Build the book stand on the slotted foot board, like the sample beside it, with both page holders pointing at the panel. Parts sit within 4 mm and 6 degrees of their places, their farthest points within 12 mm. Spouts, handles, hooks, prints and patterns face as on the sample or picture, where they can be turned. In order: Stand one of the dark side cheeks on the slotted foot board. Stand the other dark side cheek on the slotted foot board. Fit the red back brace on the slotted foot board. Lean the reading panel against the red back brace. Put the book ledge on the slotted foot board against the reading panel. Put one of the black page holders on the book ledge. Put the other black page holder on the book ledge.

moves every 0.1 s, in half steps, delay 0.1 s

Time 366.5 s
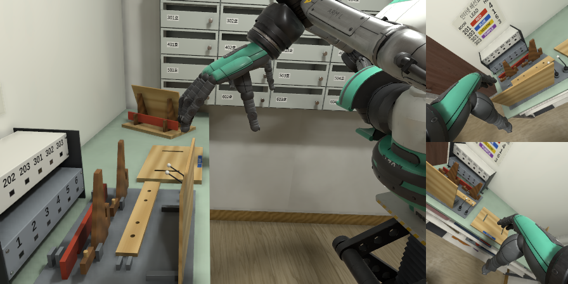C519 R528534478501600500400501494096t515488623i521606624m504606625r487607622l472604602e623509521 L503536377500600499600500505096t515512623i521394624m504394625r487393622l472396602e557514302

hold
R502492501e494504506 L502490501e491514504
R504474500499500502500e485506515 L504472500499500502500e481528515
R504458500e480496521 L504458500e481530524
R502456501e479482518 L503456499e487522529
R500466500e479480514 L498466499e491522529
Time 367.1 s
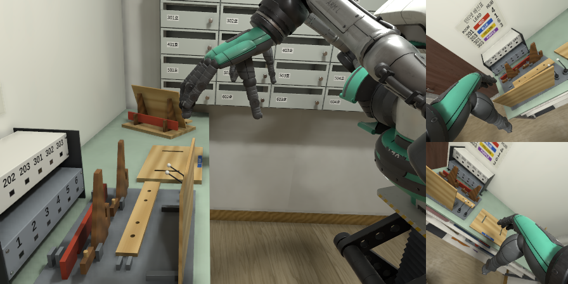C519 R529526478500600499400500494096t515488623i521606624m504606625r487607622l472604602e619508525 L504528377499600499600501505096t515512623i521394624m504394625r487393622l472396602e554519307

R496484498501500498500 L496486500501500498500e488536530
R494500499 L494504499e488540526
Re490510501 Le492526514
hold
hold
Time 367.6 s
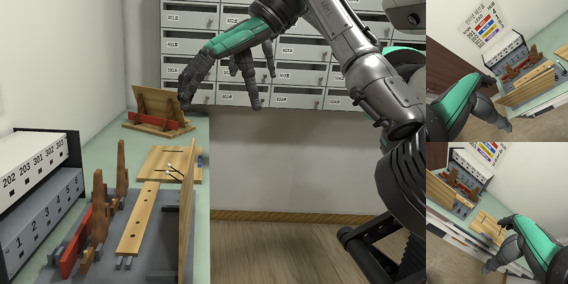C519 R528525478501600499400501494096t515488623i521606624m504606625r487607622l472604602e617507526 L503527377500600499600500505096t515512623i521394624m504394625r487393622l472396602e552526312

hold
B501500500
B506498498
B514496497
B522493495
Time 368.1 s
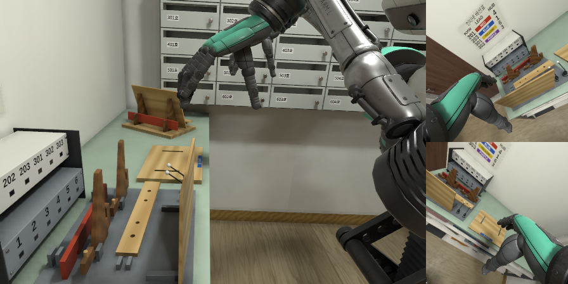C519 R527524479500600500400500495096t515488623i521606624m504606625r487607622l472604602e614508527 L501526378499600499600501505096t515512623i521394624m504394625r487393622l472396602e549526313

B528491494
B532490492
B535489492
B537489491
B536489492
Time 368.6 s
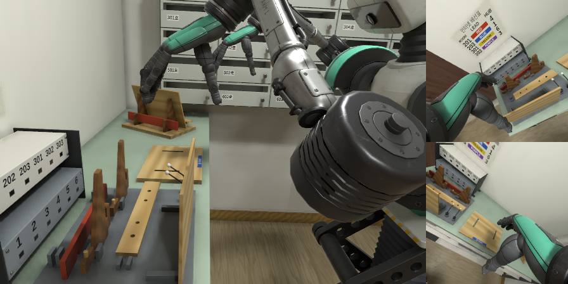C519 R510524486500600500400500498096t515488623i521606624m504606625r487607622l472604602e600508532 L482526386500600499600500502096t515512623i521394624m504394625r487393622l472396602e529526320

B534490492
B530490493
B524492494
B517495496
B510497498
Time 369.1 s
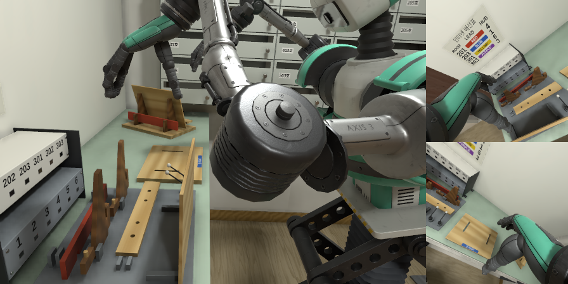C519 R497525493501600499400501500096t515488623i521606624m504606625r487607622l472604602e590508536 L467527394500600499600500500096t515512623i521394624m504394625r487393622l472396602e514526325

hold
hold
hold
hold
hold
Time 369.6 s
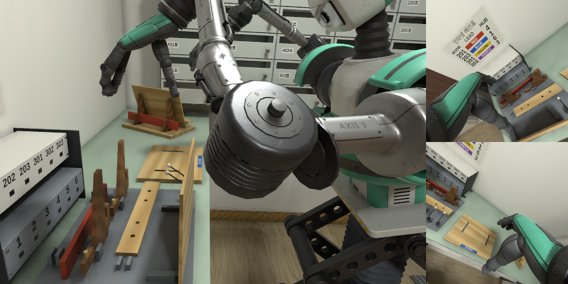C519 R497524494500600499400500500096t515488623i521606624m504606625r487607622l472604602e588508537 L466526394500600499600500500096t515512623i521394624m504394625r487393622l472396602e511526326

hold
Re488518505
Re475534509
Re470538509
Re476532507
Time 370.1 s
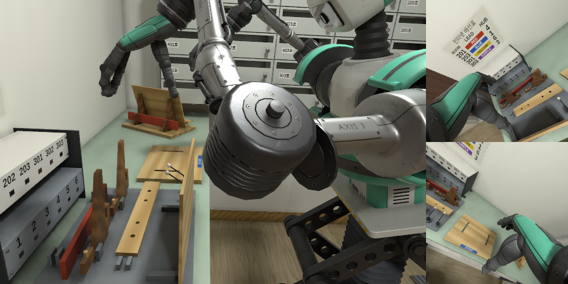C519 R497524494500600499400500500096t515488623i521606624m504606625r487607622l472604602e584513538 L466526394500600499600500500096t515512623i521394624m504394625r487393622l472396602e511526326

Re481526506
hold
Re483514502
Rt500501500i500499500m500499500r500499500l500499500
R491500488t500506501i500494501m500493500r500493500l500495503 L498496487e506492485
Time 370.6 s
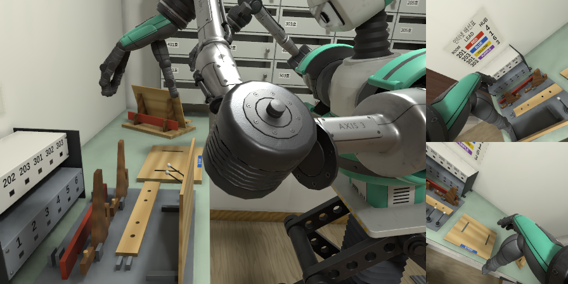C519 R497524494500600499400500500096t515488623i521606624m504606625r487607622l472604602e580518539 L466526394500600499600500500096t515512623i521394624m504394625r487393622l472396602e511526326

R477502472t500511501i500489501m500488500r500488500l500492504 L495492468e515482467
R459510449500498500500t500515501i500486501m500488500r500488500e410524495 L493488442e530470444
R443522429501496498500t500513500i500488500m500488500r500488500l501493503e390528484 L492482418e547458425
R435532418501496498500t500512500i500489500m500488500r500488500l501493503 L498480403e552472424
R433536414501496498500t500513500i500489500m500488500r500488500l500489502 L505476398e552490433
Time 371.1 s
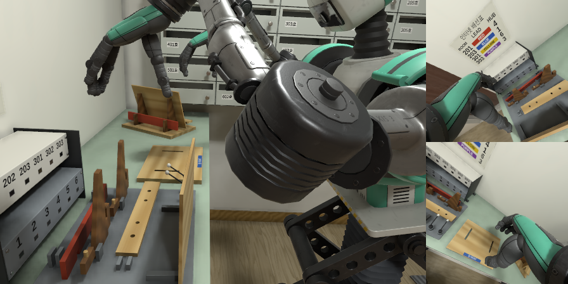C519 R487528482501600500400501498068t515505624i521588626m504590625r488590622l472594607e562523537 L465523380500600499600500500096t515512623i521394624m504394625r487393622l472396602e517520315

R434538417498494499500t500513500i500489500m500488500r500488500l500486501 L514478398e553502440
R435538418498494499500t500510500i500488500m500488500r500488500l500488500 L522476400e554502445
R437540418500494500500t500509500i500488500m500488500r500488500l500489500e424512452 L532478403e561502446
R435542418500494500500t500508500i500494500m500495500r500495500l500494500e427510445 L538480404
R433542418500496500500t500502500i500496500m500495500r500496500l500495500e434512442 L539480410
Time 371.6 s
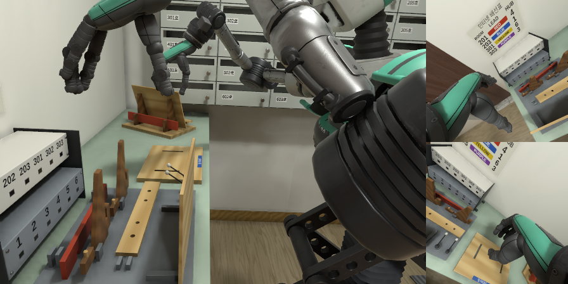C519 R467539457503600500400503492031t515524625i521569626m504570625r488570622l472574609e532530522 L471517351500600500600500500096t515512623i521394624m504394625r487393622l472396602e536519295

R434544419500496500500t500503500l500496500e439514440 L541482420499498497500
R435546422500494500500t500503499i500496499 L540486435
R435546422498494499500t500501500i500500499m500500499l500499500 L531488451
R434546424498496499500t500501500i500501500m500501500 L518492471
R438548426499496502500m500501500
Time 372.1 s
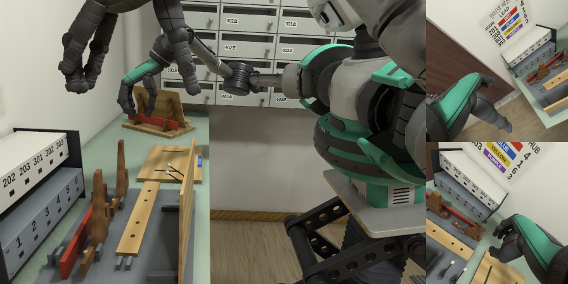C519 R452550437505600500401505488026t515526624i521566625m504567625r488568622l472570609e519533508 L479514335501600499600499501096t515512623i521394624m504394625r487393622l472396602e548520289

R450544441 L502500501
R466536461m500499500
R483522482
R494510494
R499500502500500500500
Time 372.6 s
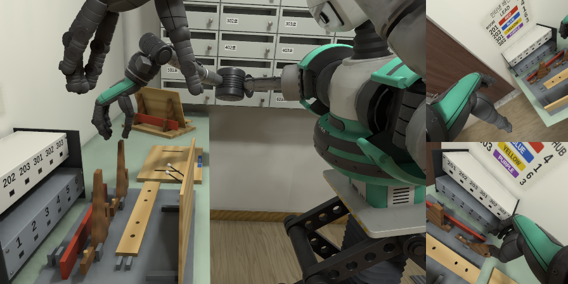C519 R442559425505600500401505487026t515527624i521568625m504567625r488568622l472570609e512536495 L480514335501600499600499500096t515512623i521394624m504394625r487393622l472396602e549520288

hold
R500500500
R502510501
R505524503497500501500
R507538504
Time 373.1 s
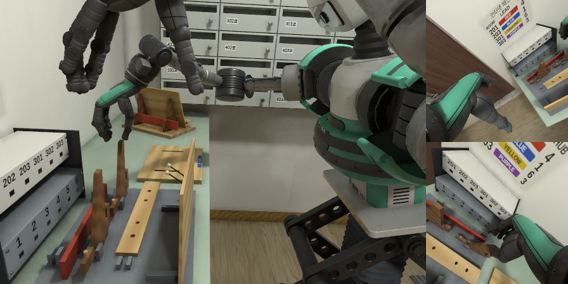C519 R443562426505600499401505487026t515527624i521568625m504567625r488568622l472570609e513537496 L480514335501600499600499500096t515512623i521394624m504394625r487393622l472396602e549520288

R504550502
R502558501
R499560502
R500558500
R500554500
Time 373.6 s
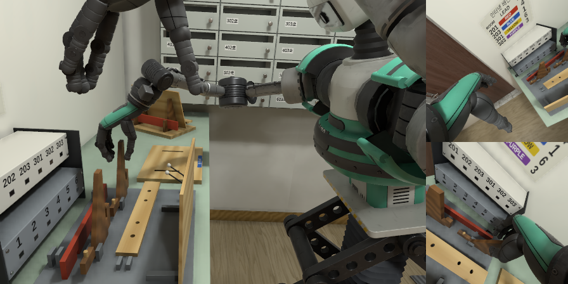C519 R443577426505600499401504487026t515527624i521568625m504567625r488568622l472570609e515544497 L480514335501600499600499500096t515512623i521394624m504394625r487393622l472396602e549520288

R502544501
R502532501
R500520500
R500508500
hold
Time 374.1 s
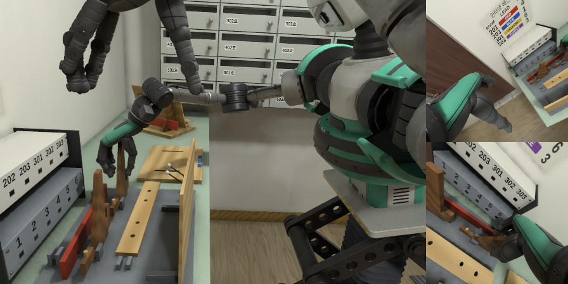C519 R443584426505600499401504487026t515527624i521568625m504567625r488568622l472570609e517548498 L480514335501600499600499500096t515512623i521394624m504394625r487393622l472396602e549520288

Rt500501500i500499500m500499500r500499500l500499500
Rt500505500i500495500m500495500r500495500l500495500
Ri500495500r500495500
Rt500504500i500495500m500495500r500495500l500495500
Rt500504500i500495500m500495500r500495500l500495500
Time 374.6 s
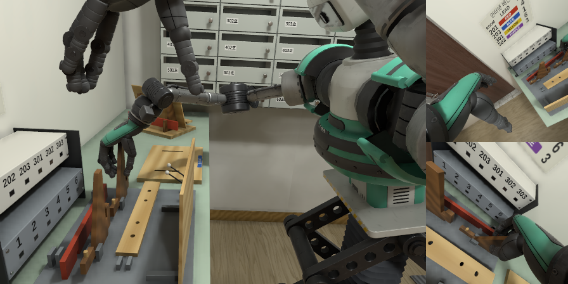C519 R443584426505600499401504487017t515531624i521563625m504563625r488563622l472566609e517548498 L480514335501600499600499500096t515512623i521394624m504394625r487393622l472396602e549520288

Rt500504500i500495500m500495500r500495500l500495500
Rt500504500i500494500m500495500r500494500l500495500
Rt500504500i500494500m500495500r500494500l500495500
Rt500499500i500497500m500495500r500494500l501495500
Rt500505499i500497499m500499500r500495500l501494500
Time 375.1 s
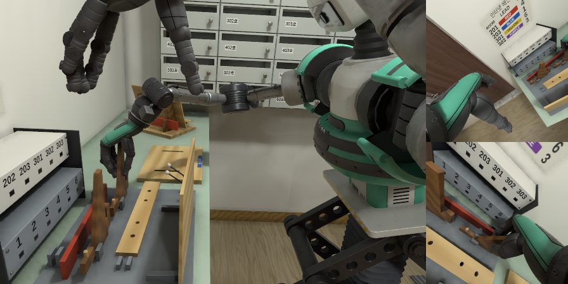C519 R443584426505600499401504487007t515534625i521557626m504556626r487555622l472558609e517548498 L480514335501600499600499500096t515512623i521394624m504394625r487393622l472396602e549520288

Rt501512496i500495498m500499499
Rt501518494i499493497m500499498r500498499
Rt501518494i499492497m500497498r500497499l500499500
R500492500i499490496m500496498r501496498l500498500
R500480500
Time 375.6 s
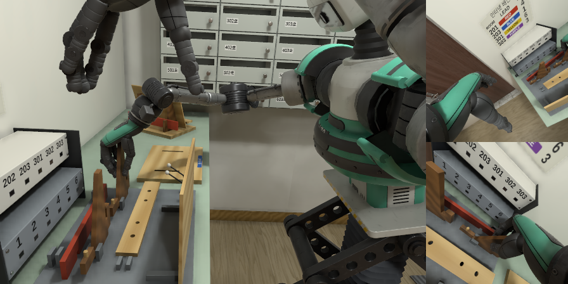C519 R443584426505600499401504487005t515535624i521556626m504555625r487553623l473553609e517548498 L480514335501600499600499500096t515512623i521394624m504394625r487393622l472396602e549520288

R500466500t501517494l500499500
R500458500i500491497r500497499
R500456500
R501460498
R500474500
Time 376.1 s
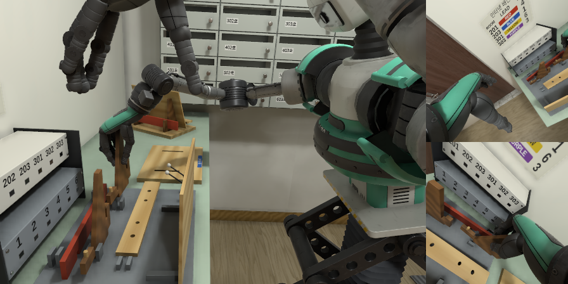C519 R443575426505600499401504487005t516536624i521556626m504555625r487552622l473551609e516545497 L480514335501600499600499500096t515512623i521394624m504394625r487393622l472396602e549520288

R500488500
hold
hold
R497494519500498500500
R494488540500492500500
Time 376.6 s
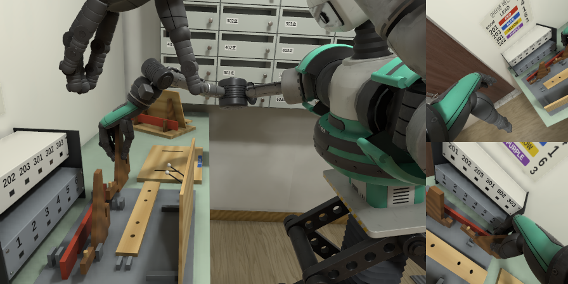C519 R443573427505600499401504486005t516536624i521556626m504555625r487552622l473551609e515543498 L480514335501600499600499500096t515512623i521394624m504394625r487393622l472396602e549520288

R490486561500482500500
R489490571500472500500e526490548
R489494571500466500500t500517494i499489496r501496498e529490547
R491496568499464502500
R494498562497464501500 L501500498
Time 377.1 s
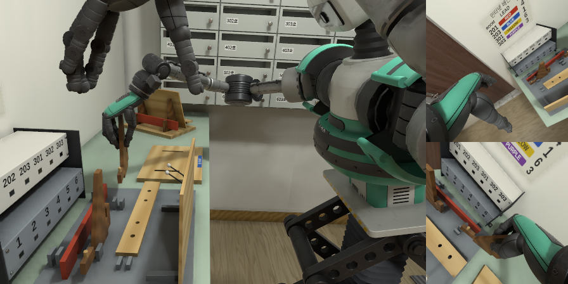C519 R440571443504600500406504465005t516536624i521556626m504555625r487552622l473551609e520542507 L480514335501600499600499500096t515512623i521394624m504394625r487393622l472396602e549520288

R496498562497464501500
R499500561500462500500
R501500562500462500500
R504500561500464500500
R508502561500464500500
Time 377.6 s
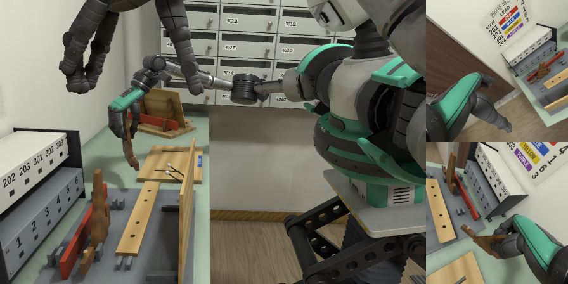C519 R440571461504600500426503433005t516536624i521556626m504555625r487552622l473551609e527542515 L480514335501600499600499500096t515512623i521394624m504394625r487393622l472396602e549520288

R510502562498462499500
R512502561498462499500
R514502562499462502500
R519502562499462502500
R521502561498462499500
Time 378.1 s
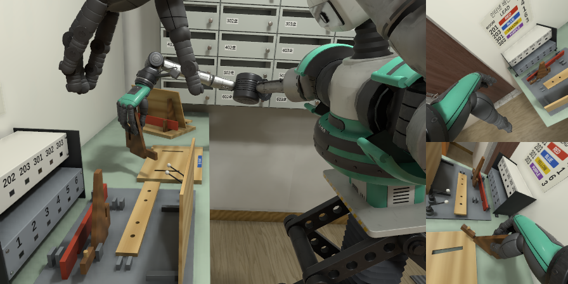C519 R442571476503600500450501413005t516536624i521556626m504555625r487551622l473551609e529542517 L480514335501600499600499500096t515512623i521394624m504394625r487393622l472396602e549520288

R524502561498464499500t499516494m501497499r501498499
R526504562500464500500
R530506562500462500500
R532506563500462500500e500486504
R534506564500464500500
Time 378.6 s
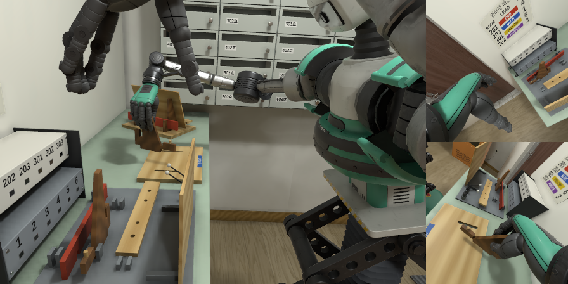C519 R449573493503600499482500402005t516536624i521556626m505555625r488552622l473551609e530540518 L480514335501600499600499500096t515512623i521394624m504394625r487393622l472396602e549520288

R537508563500464500500
R538510564498464499500
R544516569499466497500
R546520570501472498500
R538524557501484498500
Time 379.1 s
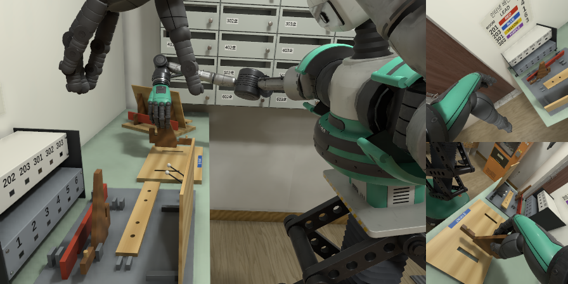C519 R461577513503600499516499401005t516536624i521556626m505555625r488552622l473551609e531538520 L480514335501600499600499500096t515512623i521394624m504394625r487393622l472396602e549520288

R524524536
R511514517
hold
hold
hold
R499506497499500502500
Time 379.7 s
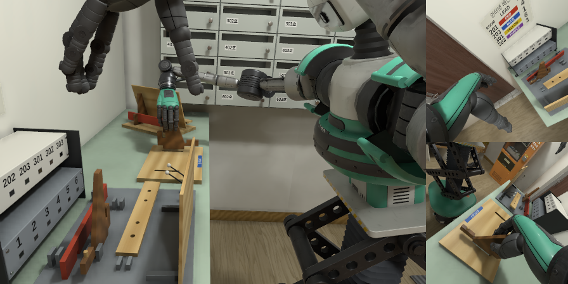C519 R464580518504600500519499402005t516536624i521556626m505555625r488552622l473551609e533539521 L480514335501600499600499500096t515512623i521394624m504394625r487393622l472396602e549520288

R497514496498502504500
R496514498
R498510499
R501510498
R500510500
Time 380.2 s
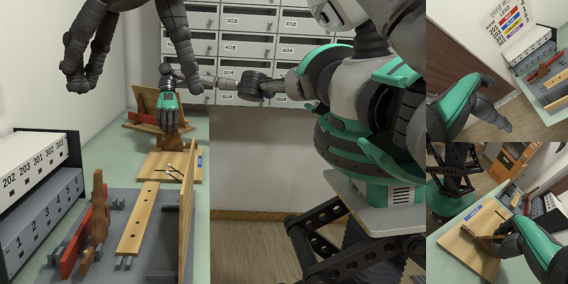C519 R463583517502600499518498402005t516536624i521556626m505555625r488552622l473551609e533540521 L480514335501600499600499500096t515512623i521394624m504394625r487393622l472396602e549520288

R500506500
hold
hold
hold
R502510501t500525489i499484493m500495497r500496498
